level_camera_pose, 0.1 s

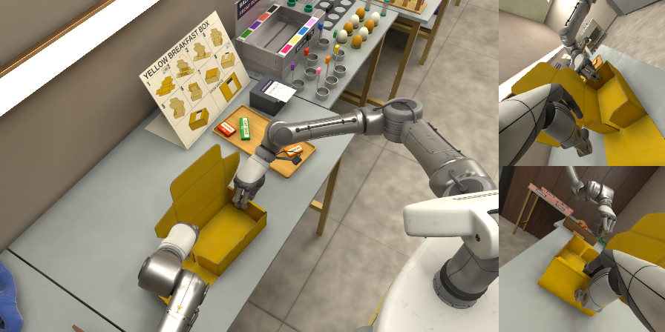R -7 1117 747, -18 96 -20, -64 -27 -72, 4, tips 18 45 132, 26 65 136, 7 66 136, -11 46 60. L -170 1040 556, -20 93 32, -40 22 -89, 11, tips 16 -31 122, 18 -70 124, 7 -47 80, -11 -43 71. Base. Camera 1969, 0 78 62, 100 0 0
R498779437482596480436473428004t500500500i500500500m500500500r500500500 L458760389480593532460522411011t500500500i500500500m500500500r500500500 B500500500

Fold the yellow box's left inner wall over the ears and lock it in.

R499782437484597480436474428000t500508497i498490497m499490496r500500501 L457759388483593533461524411011i499501500
